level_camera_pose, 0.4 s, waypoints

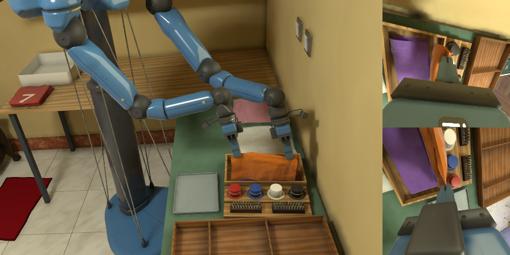R 97 860 1127, 20 91 -36, -9 -35 -93, 2. L 288 869 1106, 20 91 -36, -9 -34 -93, 2. Base. Camera 1798, -5 54 84, 100 9 0
R524715532520591464491465407002 L572717526520591464491466407002 B500500500

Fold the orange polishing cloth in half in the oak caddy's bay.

R524716528520591463491464407000 L572719523521591463491465407000
